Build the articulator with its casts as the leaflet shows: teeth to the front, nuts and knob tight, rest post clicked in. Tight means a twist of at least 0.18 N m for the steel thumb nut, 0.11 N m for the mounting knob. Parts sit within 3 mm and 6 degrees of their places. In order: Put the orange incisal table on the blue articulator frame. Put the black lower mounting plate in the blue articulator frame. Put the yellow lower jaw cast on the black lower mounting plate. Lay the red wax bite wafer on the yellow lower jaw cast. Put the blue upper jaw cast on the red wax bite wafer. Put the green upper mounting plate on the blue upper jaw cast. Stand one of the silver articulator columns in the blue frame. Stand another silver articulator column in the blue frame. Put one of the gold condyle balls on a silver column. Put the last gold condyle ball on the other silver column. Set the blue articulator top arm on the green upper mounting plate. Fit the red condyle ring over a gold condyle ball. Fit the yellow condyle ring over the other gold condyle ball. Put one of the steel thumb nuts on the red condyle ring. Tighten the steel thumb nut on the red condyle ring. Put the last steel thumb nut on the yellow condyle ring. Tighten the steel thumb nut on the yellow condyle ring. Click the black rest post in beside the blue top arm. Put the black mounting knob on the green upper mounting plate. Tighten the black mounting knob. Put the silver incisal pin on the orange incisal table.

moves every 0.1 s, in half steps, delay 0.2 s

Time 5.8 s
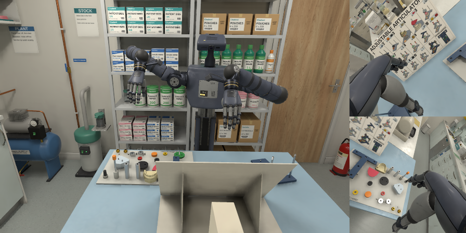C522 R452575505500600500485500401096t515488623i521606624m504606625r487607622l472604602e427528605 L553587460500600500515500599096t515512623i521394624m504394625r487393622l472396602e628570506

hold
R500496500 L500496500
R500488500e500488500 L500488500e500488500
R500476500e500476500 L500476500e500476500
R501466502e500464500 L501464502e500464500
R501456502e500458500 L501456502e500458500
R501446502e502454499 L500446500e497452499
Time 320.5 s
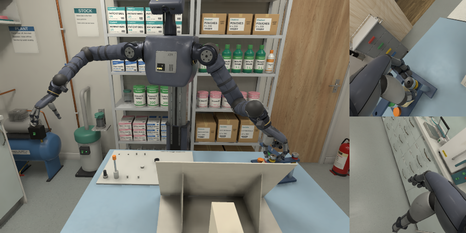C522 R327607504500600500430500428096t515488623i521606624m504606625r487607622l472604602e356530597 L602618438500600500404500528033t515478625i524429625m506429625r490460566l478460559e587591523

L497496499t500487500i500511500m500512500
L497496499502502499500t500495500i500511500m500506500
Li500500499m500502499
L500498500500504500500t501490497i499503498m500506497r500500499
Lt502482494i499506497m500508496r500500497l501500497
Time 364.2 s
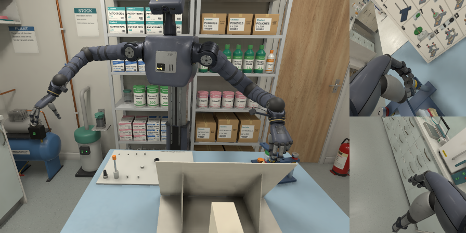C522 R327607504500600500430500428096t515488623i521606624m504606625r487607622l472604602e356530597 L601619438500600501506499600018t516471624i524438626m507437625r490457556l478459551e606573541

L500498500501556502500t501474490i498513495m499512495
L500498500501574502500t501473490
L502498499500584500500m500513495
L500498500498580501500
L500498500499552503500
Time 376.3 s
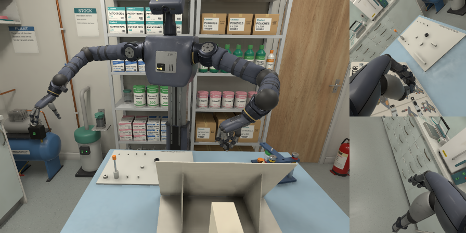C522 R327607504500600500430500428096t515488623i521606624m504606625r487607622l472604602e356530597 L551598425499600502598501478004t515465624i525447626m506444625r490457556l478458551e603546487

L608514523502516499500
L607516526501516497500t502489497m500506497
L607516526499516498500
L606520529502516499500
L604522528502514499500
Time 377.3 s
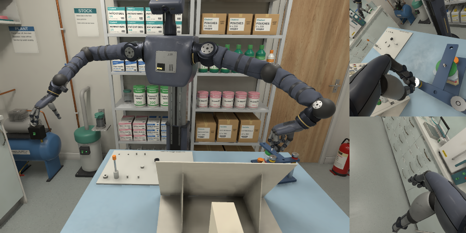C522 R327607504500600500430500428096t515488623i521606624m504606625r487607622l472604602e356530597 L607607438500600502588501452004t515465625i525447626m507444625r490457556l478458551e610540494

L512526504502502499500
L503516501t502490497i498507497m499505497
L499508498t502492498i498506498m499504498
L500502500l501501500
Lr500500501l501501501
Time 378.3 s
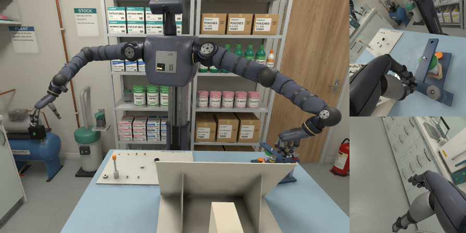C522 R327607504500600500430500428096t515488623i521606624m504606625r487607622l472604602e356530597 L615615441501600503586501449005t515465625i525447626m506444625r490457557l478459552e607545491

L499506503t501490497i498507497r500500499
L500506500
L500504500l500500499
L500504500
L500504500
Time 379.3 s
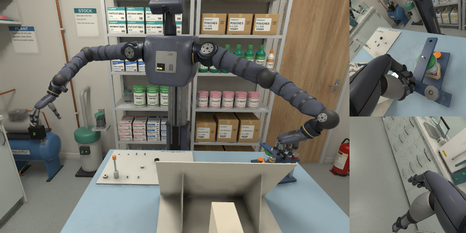C522 R327607504500600500430500428096t515488623i521606624m504606625r487607622l472604602e356530597 L615618441503600505586500449004t514465625i525447626m506444625r490457557l478459551e606546491

L500508500
Lt502490497i498507497
Lt502489497
Lt502488496m500504498l500499500
L500504500r500500499
L500502500t502488497
L500498500
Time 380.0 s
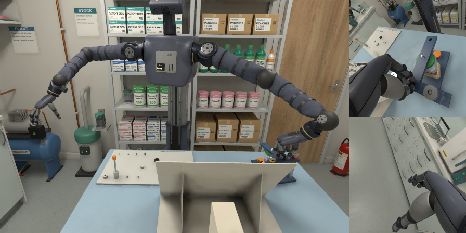C522 R327607504500600500430500428096t515488623i521606624m504606625r487607622l472604602e356530597 L615619441503600504586500449004t514465625i525447626m506445625r490457557l478459551e605547490

L500494500
L500494500
hold
hold
hold
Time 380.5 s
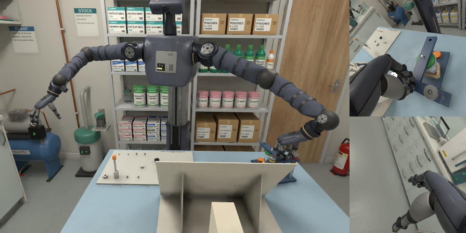C522 R327607504500600500430500428096t515488623i521606624m504606625r487607622l472604602e356530597 L615619441503600505586500449004t514465625i525447626m506444625r490457556l478458551e605547490

L500494500t501494498i499504499m500503499
Lt500499500i500499500m500501500
L498492501t500502500i500499500m500499500
L497488499t500503500i500498500m500497500
L490480499t500504500i500497500m500496500
L479474496500498500500t500507500i500488500m500492500r500501502l500501501
L457472495500492500500t501513500i500483500m500485500r500503503l501502505
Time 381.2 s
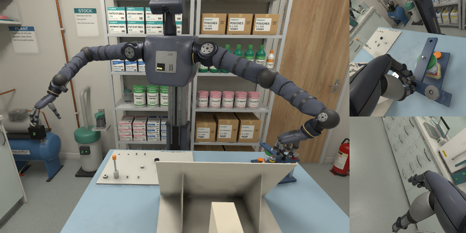C522 R327607504500600500430500428096t515488623i521606624m504606625r487607622l472604602e356530597 L615617441503600504586500449010t514468625i525444626m506442625r490457556l478458551e606546491

L433474494500488500500t501515499i499481499m500482500r500502506l500501503
L410480494498486501500m500488500r500501504l501502503e522474524
L394488494499482503500l501502503e516474518
L389494498499480503500t500502500r500500502
L388500500499482503500r500500502
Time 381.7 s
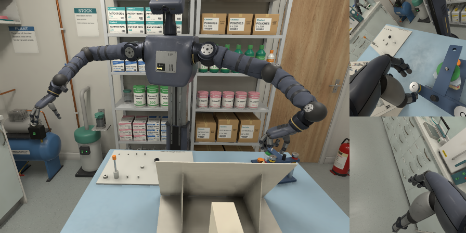C522 R327607504500600500430500428096t515488623i521606624m504606625r487607622l472604602e356530597 L598611439503600504590499457047t515484624i524422625m506422625r490460562l478461555e611540496

L390504504498482501500r500500502l500500502
L389508506498482501500r500500502
L389510509498482504500r500500502
L387512515498482504500l500499501
L389512518498482501500r500500501
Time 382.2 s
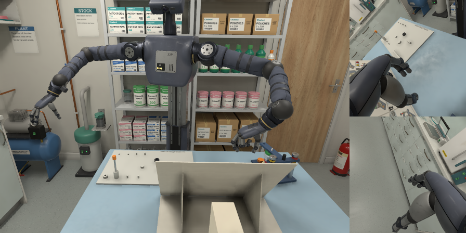C522 R327607504500600500430500428096t515488623i521606624m504606625r487607622l472604602e356530597 L569611440502600504596499472049t515485624i524422625m506422625r490460565l479462559e613538499

L390514520498482501500
L392516523498482501500
L395518527498482501500
L395518531498482501500e482526483
L396518533498482501500
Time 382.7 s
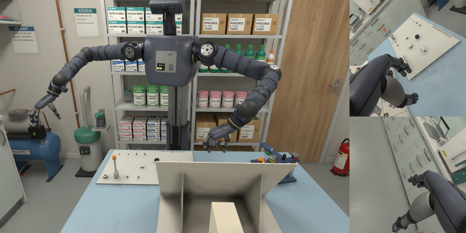C522 R327607504500600500430500428096t515488623i521606624m504606625r487607622l472604602e356530597 L539615446501600503599499489049t515485624i524422625m506422625r490460566l478461560e611543497

L397520535497484502500
L397522539498484501500
L399524542498484501500
L402526543498484501500
L403528545498484501500
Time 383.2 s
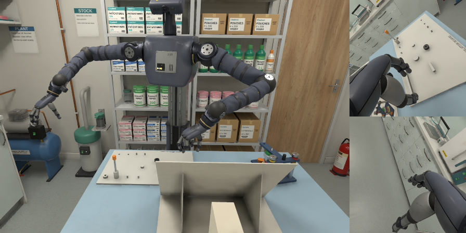C522 R327607504500600500430500428096t515488623i521606624m504606625r487607622l472604602e356530597 L512621456501600502600499504049t515485624i524422625m506422625r490460566l478461560e604553492

L404530547498484501500
L405534548498484501500
L410538548500486500500
L421542543499488498500
L437544536497490499500
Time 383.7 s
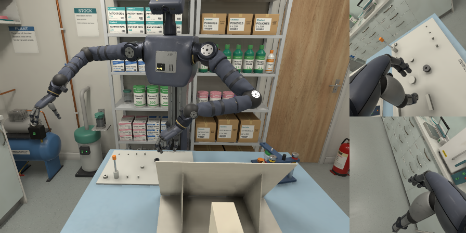C522 R327607504500600500430500428096t515488623i521606624m504606625r487607622l472604602e356530597 L489628467500600501599500517049t515485624i524422625m506422625r490460566l478461560e589571489

L462538526498492501500
L482530513
L495516503
hold
hold
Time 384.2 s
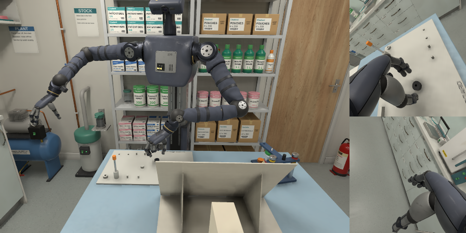C522 R327607504500600500430500428096t515488623i521606624m504606625r487607622l472604602e356530597 L474638475500600500597500525049t515485624i524422625m506422625r490460566l478461560e577584493

hold
L500512500t500495500i500505500m500505500
L502524499
L502528499t500495500i500505500m500505500
L502526499t500496500i500505500m500505500
L500522500t500496500i500505500m500505500
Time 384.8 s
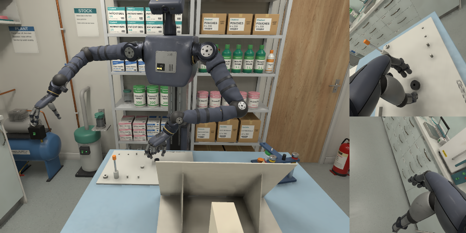C522 R327607504500600500430500428096t515488623i521606624m504606625r487607622l472604602e356530597 L474641475500600500597500525042t515482624i524425625m506425625r490460566l478461560e576585494

L500516500t500496500i500505500m500505500
L500510500t500496500i500505500m500505500
L501506502t500496500i500505500m500505500
Lt500495500i500505500m500505500
Lt500495500i500505500m500505500
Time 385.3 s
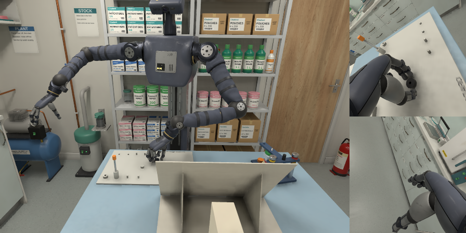C522 R327607504500600500430500428096t515488623i521606624m504606625r487607622l472604602e356530597 L474646475500600500597500525028t515476624i524433625m506433626r490460566l478461560e575586495

Lt500495500i499505500m500505500
Lt500498499i499501499m500501499
Lt500493498i499502499m500502498r500500499l501500499
Lt501489497i499504499m500504498r500500497l501500497
L502496499t501488497i499505499m500505498
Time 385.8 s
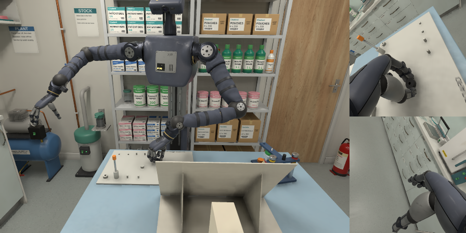C522 R327607504500600500430500428096t515488623i521606624m504606625r487607622l472604602e356530597 L474647475500600500597500525020t515473625i524438626m506438626r490460566l478461560e575586495

L502492499i499507498m500506498r500500497l501500497
L500484500r500500497
L500478500r500500497l500500498
L500472500r500500497l500500498
L500470500
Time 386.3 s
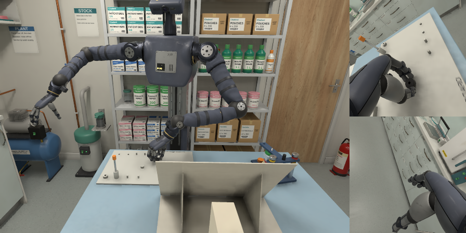C522 R327607504500600500430500428096t515488623i521606624m504606625r487607622l472604602e356530597 L475646475500600500597500525018t515471624i524438625m506438625r490460562l479461556e576586495

L500476500r500499497l500499498
L500484500
L500492500
Lr499499499l500499499
hold
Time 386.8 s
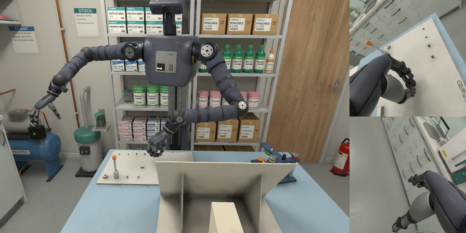C522 R327607504500600500430500428096t515488623i521606624m504606625r487607622l472604602e356530597 L475639475500600500597500525018t515471624i524438625m506439625r491460558l479460553e577584494

hold
Lt500489497r500499499l500499499e496508509
L500498500e493524530
Le488536549
Le481540558
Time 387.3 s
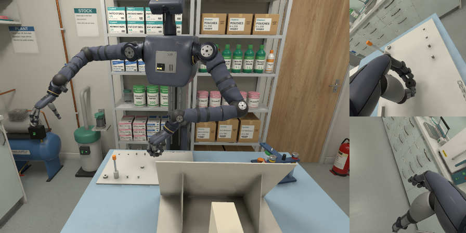C522 R327607504500600500430500428096t515488623i521606624m504606625r487607622l472604602e356530597 L475638475500600500597500525018t515471624i524438625m506439625r490458556l478458551e576585494

Le477540558
Le474538561
Le467536562
Le472528550
L500502500
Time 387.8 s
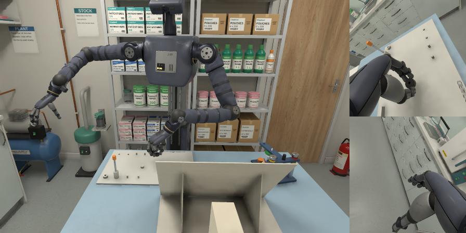C522 R327607504500600500430500428096t515488623i521606624m504606625r487607622l472604602e356530597 L475638475500600500597500525018t515471624i524438625m506438625r490458556l478458551e572594509

hold
hold
L502496499
L508484498500496500500
L516470492500492500500
